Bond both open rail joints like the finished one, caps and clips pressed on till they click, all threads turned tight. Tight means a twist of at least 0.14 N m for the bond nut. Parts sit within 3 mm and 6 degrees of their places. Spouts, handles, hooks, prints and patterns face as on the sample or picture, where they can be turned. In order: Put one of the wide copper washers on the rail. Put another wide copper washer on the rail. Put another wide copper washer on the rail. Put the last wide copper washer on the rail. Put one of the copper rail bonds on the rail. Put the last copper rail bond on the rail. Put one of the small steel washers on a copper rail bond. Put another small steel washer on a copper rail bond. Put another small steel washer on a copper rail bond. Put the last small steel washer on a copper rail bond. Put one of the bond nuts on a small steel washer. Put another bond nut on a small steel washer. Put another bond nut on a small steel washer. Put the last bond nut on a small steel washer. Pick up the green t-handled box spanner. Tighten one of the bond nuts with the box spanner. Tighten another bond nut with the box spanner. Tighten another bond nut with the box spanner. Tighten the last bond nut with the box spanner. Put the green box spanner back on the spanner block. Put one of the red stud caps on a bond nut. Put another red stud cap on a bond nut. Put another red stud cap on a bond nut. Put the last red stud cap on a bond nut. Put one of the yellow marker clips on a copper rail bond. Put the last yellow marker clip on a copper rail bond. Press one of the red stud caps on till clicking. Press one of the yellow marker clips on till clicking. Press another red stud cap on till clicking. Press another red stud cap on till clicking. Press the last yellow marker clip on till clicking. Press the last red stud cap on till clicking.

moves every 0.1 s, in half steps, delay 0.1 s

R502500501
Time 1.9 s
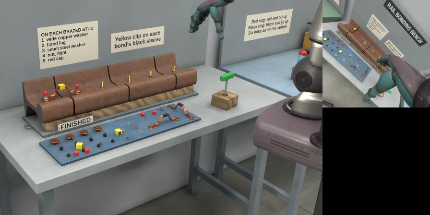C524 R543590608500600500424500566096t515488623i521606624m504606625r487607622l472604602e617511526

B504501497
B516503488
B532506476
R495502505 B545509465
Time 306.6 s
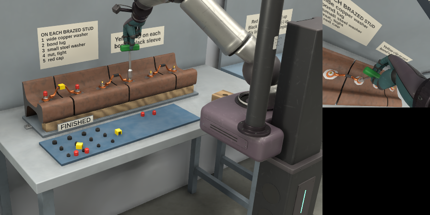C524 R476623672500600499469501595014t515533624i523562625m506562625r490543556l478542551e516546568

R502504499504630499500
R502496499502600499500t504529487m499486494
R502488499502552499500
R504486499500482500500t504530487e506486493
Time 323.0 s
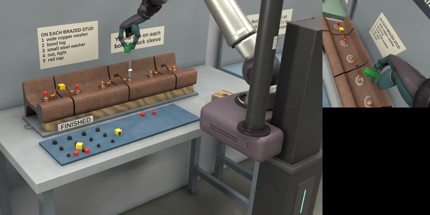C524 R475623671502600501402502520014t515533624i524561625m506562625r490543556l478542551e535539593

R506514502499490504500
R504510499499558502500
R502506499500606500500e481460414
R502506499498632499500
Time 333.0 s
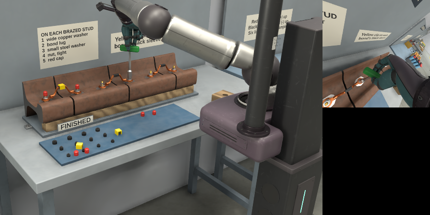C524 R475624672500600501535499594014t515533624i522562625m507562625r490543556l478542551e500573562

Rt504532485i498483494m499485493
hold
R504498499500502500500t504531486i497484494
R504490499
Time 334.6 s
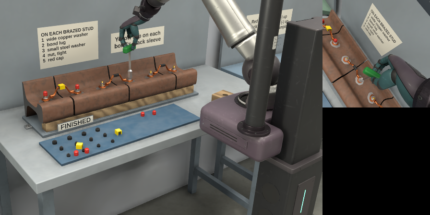C524 R475623671502600501408502539014t515533624i524561625m506562625r490543556l478542551e533538588

R506510500499424504500
R506516500499486504500
R504512499498548501500
R502506499498590499500
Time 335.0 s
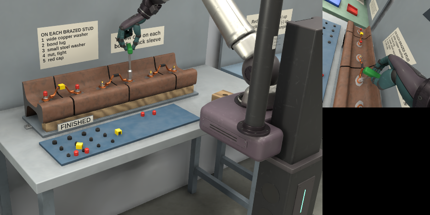C524 R475624671500600501401500490014t515533624i524561625m506562625r490543556l478542551e536544600

R502506501500614500500e470468406
R502506501500620500500
R504506501500624500500
R502506501501602502500
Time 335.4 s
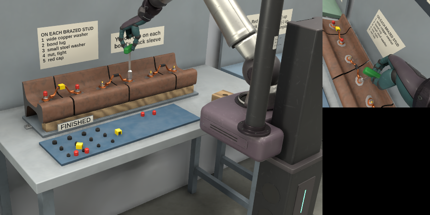C524 R475624671501600500410501544014t515533624i524561625m506562625r490543556l478542551e533538587

R502504501501566502500
Rt503529487i497485494
hold
hold
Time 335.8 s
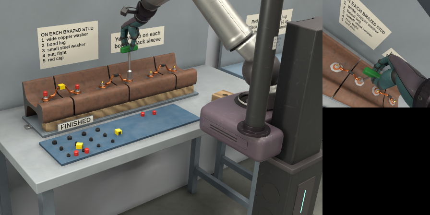C524 R475624672500600500438500578014t515533624i524561625m506562625r490543556l478542551e525540575

hold
R504506499501540498500t504531486i498484494m500485493e448540454
R504506499500578500500
R502506499500608500500
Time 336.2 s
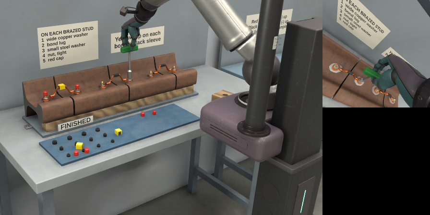C524 R476624672500600500442500582014t514533623i523561625m507562625r490543556l478542551e523541574

R501504498502612501500e387642421
R502504499502584499500
R501502498502548499500t505530487m498486494
R502502499502520501500
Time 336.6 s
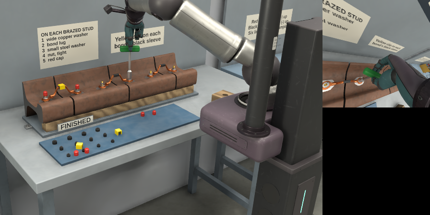C524 R475625672500600500496500600014t514533623i523561625m508563625r490543556l478542551e506560561

hold
hold
hold
R502492499
R502484499500494500500
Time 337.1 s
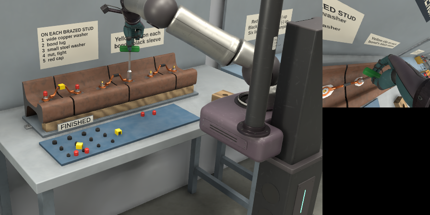C524 R475625672500600501504499600014t514533624i523561625m508563625r490543556l478542551e504563560

R502484499500462500500
R502488499498424499500t505529488i498485495
R504494499498396499500
R504496499500384500500e618378597
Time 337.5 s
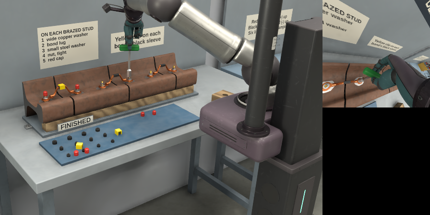C524 R475623672501600500486500599014t515533624i523562625m508563625r490543556l478542551e508556561

R502494499501380502500
R501492498501378502500t504527488i498485494m498487494e606440617
R499490498501378502500t504526489i498486494e584474615
R501490498501378502500t503525490i498486495m498487495e558504612
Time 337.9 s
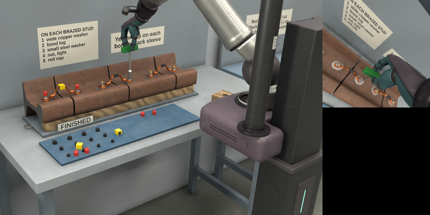C524 R476624671502600500428502569014t515533624i523562625m507563625r490543556l478542551e527539579

R501492498499378504500t504526489e540528611
R504496499499384504500t504528488i498485494m499486494e523546604
R506506500499416502500
R506516500499460502500
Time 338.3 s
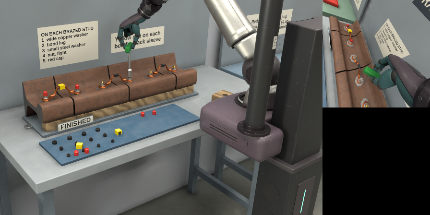C524 R475623671501600501400501507014t516533624i523562625m506562625r490543556l478542551e535541596

R504514499498522501500t503527489i498485495m499487494
R501508498498572501500
R502506499498606501500t503528488
R502506499500618500500e466470399
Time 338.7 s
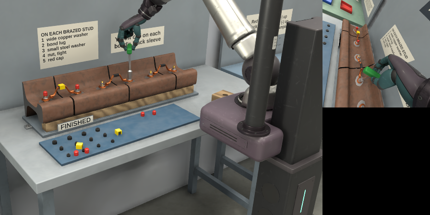C524 R475624671500600501400500504014t515533624i523562625m506562625r490543556l478542551e536542597

R504506501500622500500
R504506501500616500500
R504504501502584501500
R504504501502548501500
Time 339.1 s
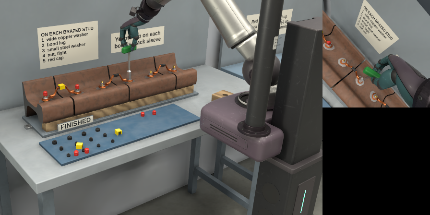C524 R475624671500600500424500565014t515533624i523562625m506562625r490543556l478542551e529538581

hold
Rt503527488
hold
hold
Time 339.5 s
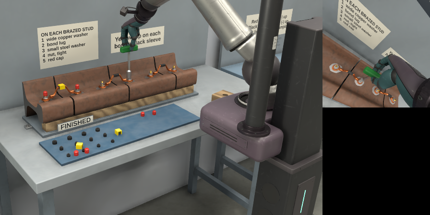C524 R475624672500600501439499579014t515533624i523562625m506562625r490543556l478542551e525540575

R504506499499538498500e450540457
R506506502498578499500
R502506499500608500500
R501504498502614499500t502528488i498484494m499486494
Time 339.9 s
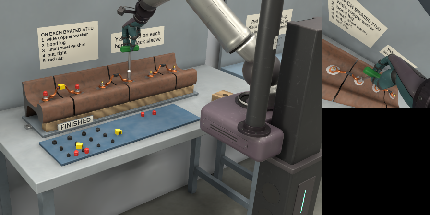C524 R476624672500600499453500588014t515533624i523562625m506562625r490543556l478542551e519545570

R502504499502584499500
R502502499502548499500
hold
hold
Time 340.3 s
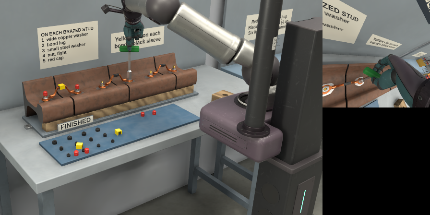C524 R475625672500600500502500600014t514533624i522562625m506562625r490543556l478542551e505561561

hold
hold
R502492499e495506496
R502484499500494500500
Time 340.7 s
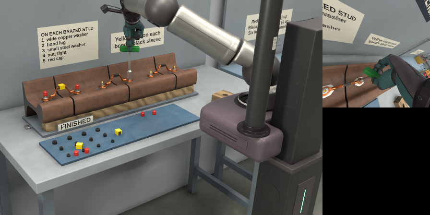C524 R475625672500600501504499600014t514533624i522562625m506562625r490543556l478542551e505562560

R502484499500462500500
R504488499500424500500
R506494500498396501500
R504496499500384500500e620380598
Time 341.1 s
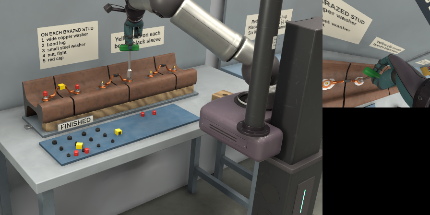C524 R475623672501600500479500598014t514533624i522562625m506562625r490543556l478542551e508556562

R501494498502380501500
R499492496501378502500e607442615
R499490496501378502500e584474615
R501490498501378504500e560504612
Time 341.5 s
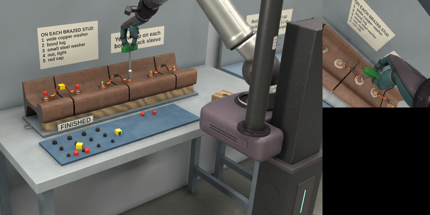C524 R475623671502600500422502563014t514533624i522562625m506562625r490543556l478542551e528539579

R502492499499378502500e538528610
R504496499499384502500e522546606
R506506500499416502500
R506516500498460501500
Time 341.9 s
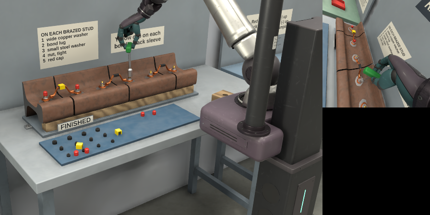C524 R475623671501600501400501500014t514533624i522562625m506562625r490543556l478542551e535541596

R504516499498522501500
R502508499498572501500
R502506499499604502500e478462415
R502506499500618500500
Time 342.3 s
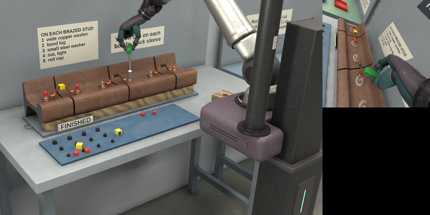C524 R475624671500600500401500512014t514533623i522562625m506563625r490543556l478542551e536542598

R504506501500622500500
R504506501500618500500
R504504501502584501500
R502504501502548501500
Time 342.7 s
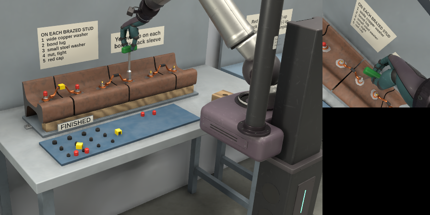C524 R475624671500600500429500571014t514533623i522562625m506563625r490543556l478542551e529538581

hold
hold
hold
hold
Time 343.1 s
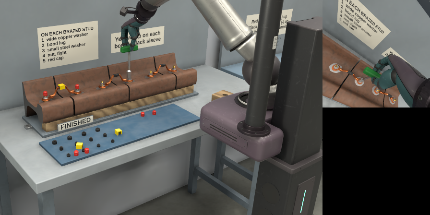C524 R475624672500600501439499579014t514533623i522562625m506563625r490543556l478542551e525540575

R506506500498538499500e452538457
R506506502498578499500
R502506499500608500500
R501504498502614499500
